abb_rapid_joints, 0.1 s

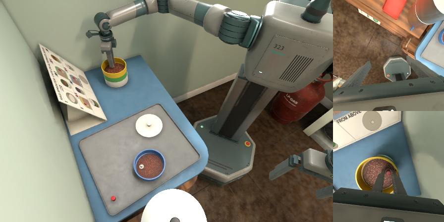R joints 104 121 -109 85 83 -83 32, 145 -843 108, 0 0 -100, -92 -39 0, 25. L joints 102 29 -89 106 -78 94 -103, 560 99 318, 0 0 -100, 0 -100 0, 128. Torso joints 756. Base. Camera 869 -239 902, -55 -18 -81, -38 92 6
T_ROB_R: MoveAbsJ [104.4,120.8,-108.8,84.5,83.2,-82.6,32.1], vmax, fine, tool0;
T_ROB_R: g_MoveTo 24.7;
T_ROB_L: MoveAbsJ [101.6,29.3,-89.0,106.0,-78.4,93.6,-102.8], vmax, fine, tool0;
T_ROB_L: g_MoveTo 128.0;
Set_torso [756.4];
Set_base [0.0,0.0,0.0];

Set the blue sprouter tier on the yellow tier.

T_ROB_R: MoveAbsJ [104.1,120.8,-108.1,84.7,83.2,-83.1,32.2], vmax, fine, tool0;
Set_base [0.0,-0.1,0.0];
